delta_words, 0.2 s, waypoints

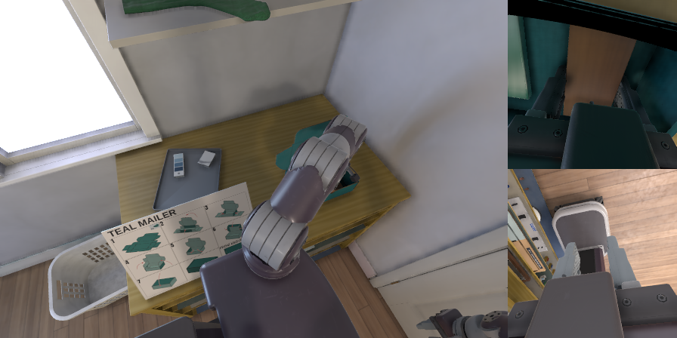R 466 762 -20, -6 100 -3, 36 0 -93, 38. L 327 870 530, 0 100 1, 92 0 38, 61. Base. Head 68 56. Camera 886, 0 83 56, 100 0 0

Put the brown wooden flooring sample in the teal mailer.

R right 0 tipaway 0 L right 1 open 15 B500500500
